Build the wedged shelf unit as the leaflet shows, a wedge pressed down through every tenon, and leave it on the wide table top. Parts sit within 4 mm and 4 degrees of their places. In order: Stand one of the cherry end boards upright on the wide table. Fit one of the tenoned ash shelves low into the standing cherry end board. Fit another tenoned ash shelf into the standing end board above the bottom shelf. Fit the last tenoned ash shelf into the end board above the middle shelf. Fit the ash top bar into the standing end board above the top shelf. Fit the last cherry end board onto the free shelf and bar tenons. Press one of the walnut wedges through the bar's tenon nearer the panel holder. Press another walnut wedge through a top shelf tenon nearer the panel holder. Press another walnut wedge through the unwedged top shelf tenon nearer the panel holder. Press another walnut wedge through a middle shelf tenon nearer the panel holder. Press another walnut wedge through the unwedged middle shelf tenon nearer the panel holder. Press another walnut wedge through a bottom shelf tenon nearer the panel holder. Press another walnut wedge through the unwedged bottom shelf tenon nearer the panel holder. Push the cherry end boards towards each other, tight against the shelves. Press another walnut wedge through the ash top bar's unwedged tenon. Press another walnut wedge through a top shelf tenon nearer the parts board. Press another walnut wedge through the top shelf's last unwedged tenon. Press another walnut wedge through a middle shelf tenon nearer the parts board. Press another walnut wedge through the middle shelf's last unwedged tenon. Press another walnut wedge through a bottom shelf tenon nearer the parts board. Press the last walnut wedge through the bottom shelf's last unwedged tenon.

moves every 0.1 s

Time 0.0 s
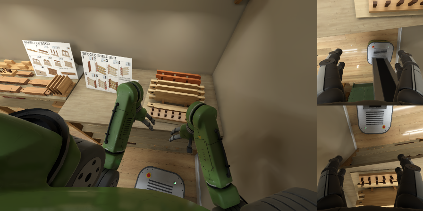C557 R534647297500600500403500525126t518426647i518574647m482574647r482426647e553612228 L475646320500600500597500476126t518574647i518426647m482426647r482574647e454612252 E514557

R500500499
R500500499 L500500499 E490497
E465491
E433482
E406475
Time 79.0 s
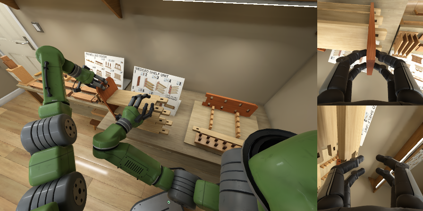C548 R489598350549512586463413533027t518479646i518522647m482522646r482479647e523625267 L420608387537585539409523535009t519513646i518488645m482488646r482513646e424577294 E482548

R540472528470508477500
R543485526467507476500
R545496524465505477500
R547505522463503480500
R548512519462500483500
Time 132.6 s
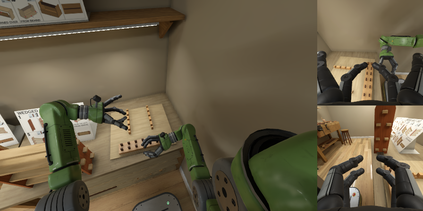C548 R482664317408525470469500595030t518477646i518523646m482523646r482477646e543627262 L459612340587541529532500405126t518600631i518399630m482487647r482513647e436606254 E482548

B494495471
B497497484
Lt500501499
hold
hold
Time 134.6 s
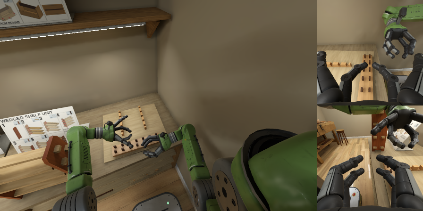C548 R482664317408526470469500595030t518477646i518523646m482523646r482477646e544627262 L459658339587540528531500405126t518602629i518399630m482487647r482513647e438621253 E482548

L500562498
L500556498
L500549498
L500539499
L500530499
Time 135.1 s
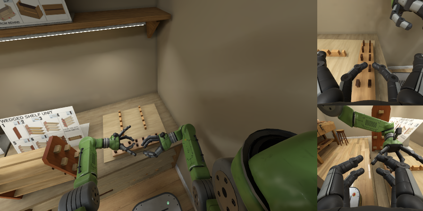C548 R482664317408526470469500595030t518477646i518523646m482523646r482477646e544627262 L459685339587540528531500405126t518602629i518399630m482487647r482513647e435628257 E482548

L500520499
L500513499
L500506499
hold
hold
hold
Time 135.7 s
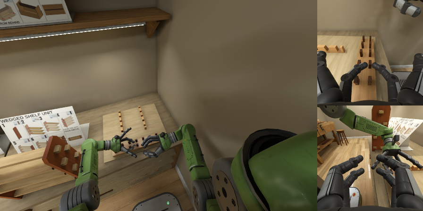C548 R482664317408526470469500595030t518477646i518523646m482523646r482477646e544627262 L459690339587541529532500405126t518602629i518399630m482487647r482513647e434630259 E482548

hold
L500499500
hold
hold
L500499499
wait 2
Re500495502 L504503500e499494506
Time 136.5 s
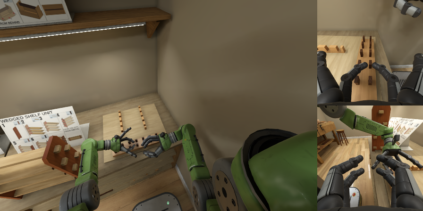C548 R482664317408526470469500595030t518477646i518523646m482523646r482477646e544627262 L459690339587541529532500405126t518602629i518399630m482487647r482513647e434630259 E482548

L508506501501501500500
L509509501
L508511501
L506509500
L503506499
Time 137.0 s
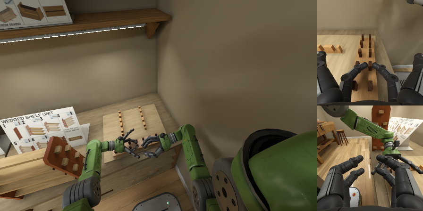C548 R482666317408526470469500595030t518477646i518523646m482523646r482477646e544627262 L463697340587540528531500405126t518602629i518399630m482487647r482513647e434630262 E482548

hold
hold
L501499500
hold
Lm500509497r500491497
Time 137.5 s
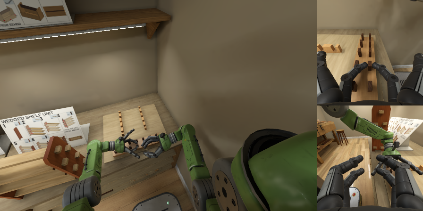C548 R482666317408526470469500595030t518477646i518523646m482523646r482477646e544627262 L463697340587541528531500405126t518602629i518399630m482487647r482513647e435631262 E482548

Lm500511496r500490496
Lm500510496r500490496
Lm500514494r500485493
hold
hold
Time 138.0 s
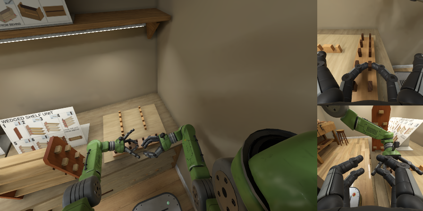C548 R482666317408526470469500595030t518477646i518523646m482523646r482477646e544627262 L463697340587541528531500405126t518602629i518399630m482490646r482510646e435631262 E482548

hold
hold
hold
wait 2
L500495499
L500490499
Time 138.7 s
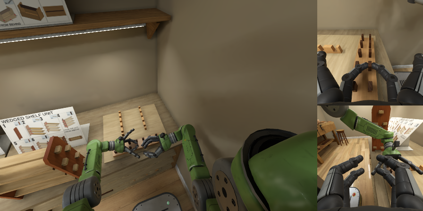C548 R482666317408526470469500595030t518477646i518523646m482523646r482477646e544627262 L463696340587541528531501405126t518602629i518399630m482490646r482510646e435631262 E482548

L499482499
L498473501500501499500
L495461504500502498500
L491450508500502496500
L488442511501503495500
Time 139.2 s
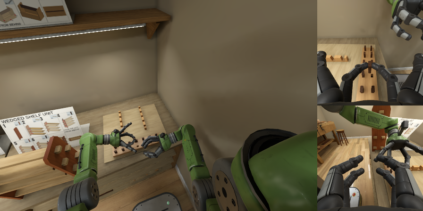C548 R482666317408526470469500595030t518477646i518523646m482523646r482477646e544627262 L460679342588538527529500404126t518602629i518399630m482490646r482510646e435626260 E482548

L487437513501503495500
L486434514502503494500
L486434513502504494500
L486434513501504494500
L486433513501503494500
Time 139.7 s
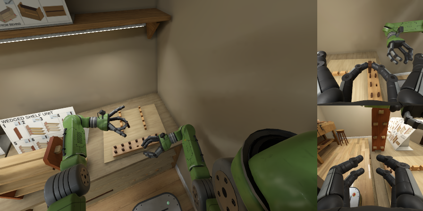C548 R482666317408526470469500595030t518477646i518523646m482523646r482477646e544627262 L453644350593529523524499403126t518602629i518399630m482490646r482510646e429613268 E482548

L487434513502503494500e487473520
Re500499501 L487435513502503494500e486477521
L487437513501503495500e486475521
Re500498501 L488441512501503495500e487478520
L492456508501502496500e490483516
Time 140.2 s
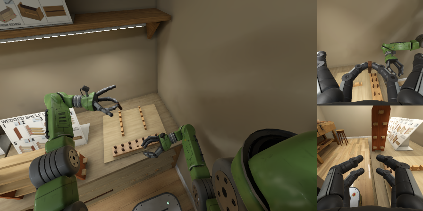C548 R482666317408526470469500595030t518477646i518523646m482523646r482477646e544626262 L445607357597519518518500402126t518602629i518399630m482490646r482510646e422599278 E482548

L495471505501501497500e494487510
L498486501e497492505
L500495499e499499502
hold
hold
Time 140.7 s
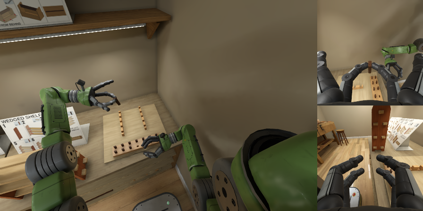C548 R482666317408526470469500595030t518477646i518523646m482523646r482477646e544626262 L444602358597517517517500402126t518602629i518399630m482490646r482510646e421596280 E482548

hold
hold
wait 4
B500501500
B500505501
B499510501
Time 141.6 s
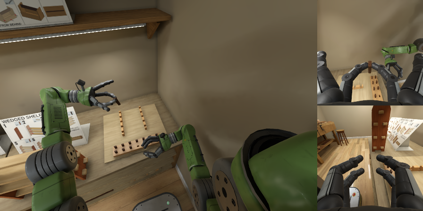C548 R482666317408526470469500595030t518477646i518523646m482523646r482477646e543626262 L444602358597517517517500402126t518602629i518399630m482490646r482510646e420596280 E482548

B498516502
B498522503
B497528503
B497533504
B496537505
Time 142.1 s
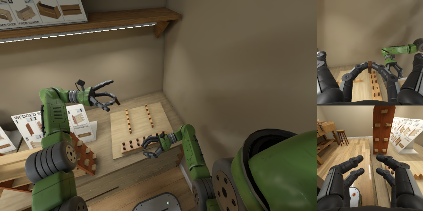C548 R482666317408526470469500595030t518477646i518523646m482523646r482477646e545626263 L444602358597517517518500402126t518602629i518399630m482490646r482510646e422596281 E482548

B496541505
B495546505
B495550506
B495554507
B494557507
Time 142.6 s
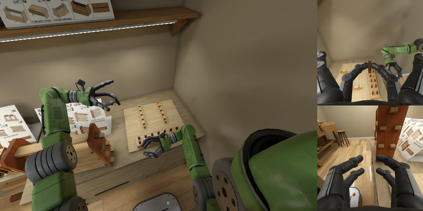C548 R482666317408525470469500595030t518477646i518523646m482523646r482477646e546626263 L444602358597517517517500402126t518602629i518399630m482490646r482510646e423596281 E482548

B494560507
B494562508
B493564508
B493565508
B493566508
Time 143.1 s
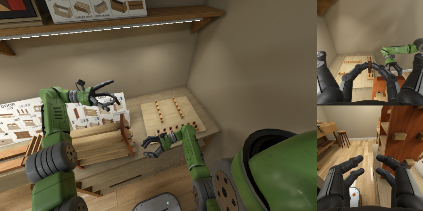C548 R482666317408526470469500595030t518477646i518523646m482523646r482477646e547626263 L444602358597517517517500402126t518602629i518399630m482490646r482510646e424596281 E482548

B493565508
B493566508
B494565508
B494564508
B494562508
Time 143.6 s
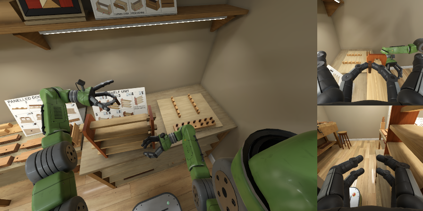C548 R483666317408526470469500595030t518477646i518523646m482523646r482477646e544626262 L444602359597517517517500402126t518602629i518399630m482490646r482510646e421596280 E482548

B494560507
B494557507
B494555507
B494551506
B495547505
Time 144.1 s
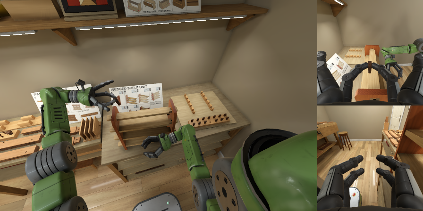C548 R483666317408526470469500595030t518477646i518523646m482523646r482477646e547626263 L444602359597516517517500402126t518602629i518399630m482490646r482510646e424596281 E482548

B496543505
B496538505
B497533504
B497528504
B498523503
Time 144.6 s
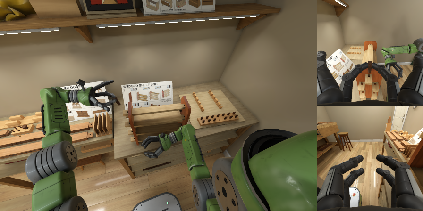C548 R483666317408526470469500595030t518477646i518523646m482523646r482477646e546626263 L445602359597517517517500402126t518602629i518399630m482490646r482510646e423596281 E482548

B498517502
B499512501
hold
hold
hold
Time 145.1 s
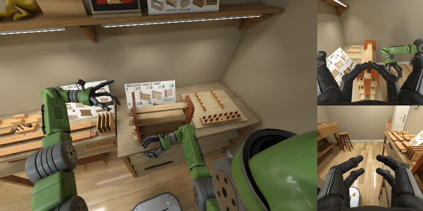C548 R483666317408526470469500595030t518477646i518523646m482523646r482477646e544626262 L445602359597517517517500402126t518602629i518399630m482490646r482510646e421596280 E482548

hold
hold
hold
R500501498 L499501498
R504511496500502498500 L500509500
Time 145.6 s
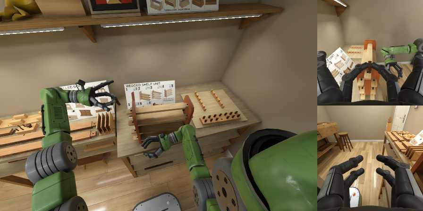C548 R483667317408526470469500595030t518477646i518523646m482523646r482477646e544626262 L444603359597517517518500402126t518602629i518399630m482490646r482510646e421596280 E482548

R509524494501504496500 L503518502500501501500
R514541489502506494500 L507527504
R519554484502508492500 L511532506501501501500
R521560480502507490500 L516524505
R521560478503506489500 L519512503
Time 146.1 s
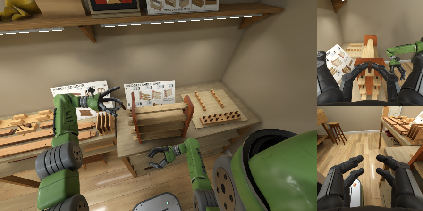C548 R491693309410539481480501598030t518477646i518523646m482523646r482477646e544631254 L450616361597517516516501401126t518602629i518399630m482490646r482510646e422601282 E482548

R521560475503504488500 L518506501
R521559472503502488500 L514502500
R520557470503500488500 L510501500
R519556468503499488500 L506500500
R519555465503497488500
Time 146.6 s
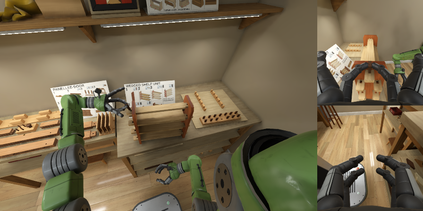C548 R502725294419557485482500598030t518477646i518523646m482523646r482477646e542637248 L455618362597518516516501401126t518602629i518399630m482490646r482510646e426604282 E482548

R518553463503495488500
R517551460502493489500
R516547461502492490500
R512535469502493492500
R508522480501495494500
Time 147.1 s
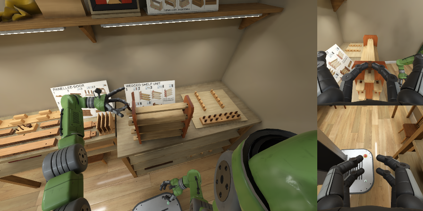C548 R510749275431569479470500595030t518477646i518523646m482523646r482477646e540642247 L455617362597518516516501401126t518602629i518399630m482490646r482510646e426604282 E482548

R504511490
hold
R501500499
hold
hold
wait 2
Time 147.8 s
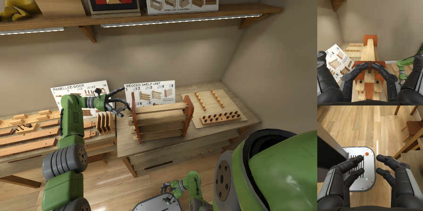C548 R511751274433571478469500595030t518477646i518523646m482523646r482477646e540643247 L455617362597518516516501401126t518602629i518399630m482490646r482510646e426604282 E482548

hold
R500500501 L501500499
hold
hold
hold
L502499499
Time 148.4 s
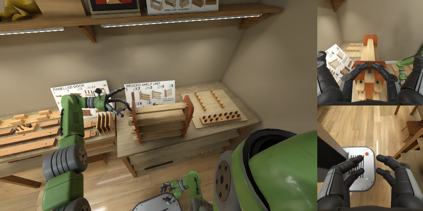C548 R511751274433571478469500595030t518477646i518523646m482523646r482477646e540643247 L455618362597518516516501401126t518602629i518399630m482490646r482510646e426604282 E482548

L504500499500500501500
L505502499500500503500
L506503500499500504500
L505504500499500505500
L505504500499500505500
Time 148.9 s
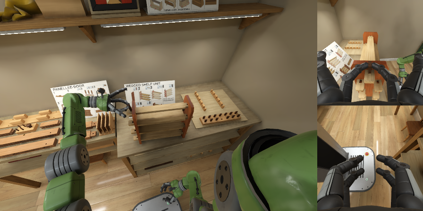C548 R511751274433571478469500595030t518477646i518523646m482523646r482477646e540643247 L457619363596523516516501401126t518602629i518399630m482490646r482510646e427604282 E482548

L504504499499500505500
L504504499500500506500
L504503499500500505500
L503502499499500504500
hold
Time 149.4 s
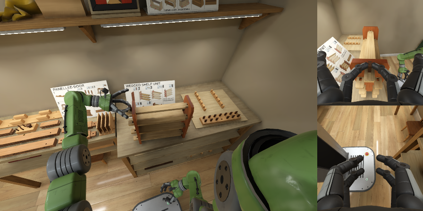C548 R511751274433571478469500595030t518477646i518523646m482523646r482477646e540643247 L459622363593532515516501401126t518602629i518399630m482490646r482510646e429604281 E482548

hold
hold
L501500499500499501500
L502501499500499502500
L503502499500500503500
L503503499500500503500
